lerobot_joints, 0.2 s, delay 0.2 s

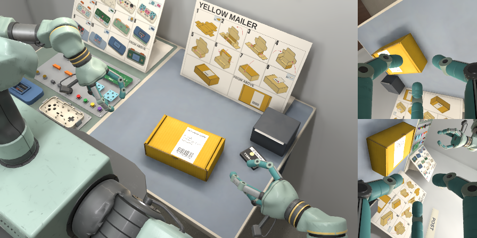R joints 24 88 -51 110 -26 56 62, 374 -285 202, 25 93 -27, 18 23 96, 51, tips 0 -33 147, 29 17 147, -29 17 147. L joints 74 63 -77 130 -109 77 140, 387 171 181, 7 -49 -87, -12 86 -50, 50, tips 0 33 147, 29 -17 147, -29 -17 147. Torso joints 413. Base. Camera -108 -425 1015, 52 36 -78, 57 -82 0
{"right_j1.pos": 23.7, "right_j2.pos": 87.8, "right_j3.pos": -51.3, "right_j4.pos": 110.5, "right_j5.pos": -26.1, "right_j6.pos": 55.5, "right_j7.pos": 62.2, "right_grip.pos": 36, "right_thumb_x.pos": 0.0, "right_thumb_y.pos": -33.0, "right_thumb_z.pos": 146.9, "right_index_x.pos": 29.0, "right_index_y.pos": 16.7, "right_index_z.pos": 146.7, "right_middle_x.pos": -28.9, "right_middle_y.pos": 16.8, "right_middle_z.pos": 147.1, "left_j1.pos": 74.1, "left_j2.pos": 62.9, "left_j3.pos": -76.9, "left_j4.pos": 129.6, "left_j5.pos": -108.9, "left_j6.pos": 76.8, "left_j7.pos": 140.0, "left_grip.pos": 35, "left_thumb_x.pos": 0.0, "left_thumb_y.pos": 33.4, "left_thumb_z.pos": 146.7, "left_index_x.pos": 28.6, "left_index_y.pos": -16.5, "left_index_z.pos": 147.0, "left_middle_x.pos": -28.6, "left_middle_y.pos": -16.8, "left_middle_z.pos": 146.8, "t1.pos": 413.4, "forward.pos": 0.0, "left.pos": 0.0, "turn_left.pos": 0.0}

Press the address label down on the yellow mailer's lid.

{"done": true}
